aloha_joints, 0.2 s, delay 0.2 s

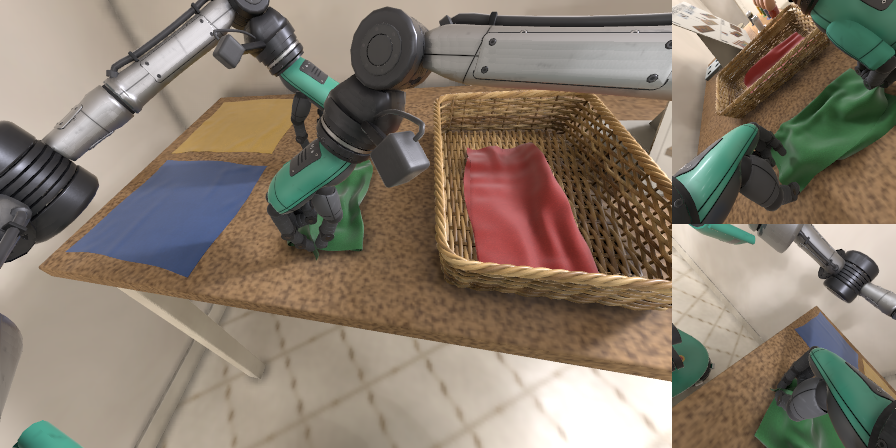R joints 120 9 -91 90 120 -61 -38, 423 171 825, 0 -1 -100, -41 91 -1, 0, tips 14 41 123, 17 55 124, 7 45 63, -10 43 56, -22 42 51. L joints 107 51 -71 79 106 -88 -52, 614 238 836, -2 16 -99, -15 98 16, 27, tips 15 -18 124, 15 -76 125, 6 -44 74, -10 -40 66, -21 -39 60. Torso joints 82. Base. Head 22 28. Camera 242 34 1095, 59 33 -74, 35 -93 -14
[1.864, 0.883, -1.232, 1.379, 1.848, -1.533, -0.903, 0.28, 0.015, -0.018, 0.124, 0.015, -0.076, 0.125, 0.006, -0.044, 0.074, -0.010, -0.040, 0.066, -0.021, -0.039, 0.060, 2.090, 0.151, -1.582, 1.576, 2.098, -1.059, -0.667, 0.00, 0.014, 0.041, 0.123, 0.017, 0.055, 0.124, 0.007, 0.045, 0.063, -0.010, 0.043, 0.056, -0.022, 0.042, 0.051, 0.082, 0.000, 0.000, 0.000, 0.386, 0.488]

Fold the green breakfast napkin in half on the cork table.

[1.834, 0.895, -1.238, 1.397, 1.833, -1.507, -0.910, 0.28, 0.015, -0.018, 0.124, 0.015, -0.076, 0.125, 0.006, -0.043, 0.074, -0.010, -0.040, 0.066, -0.021, -0.039, 0.060, 2.133, 0.125, -1.597, 1.577, 2.100, -1.007, -0.582, 0.00, 0.016, 0.046, 0.120, 0.018, 0.049, 0.122, 0.007, 0.046, 0.063, -0.010, 0.044, 0.055, -0.021, 0.042, 0.051, 0.082, 0.000, 0.000, 0.000, 0.385, 0.488]
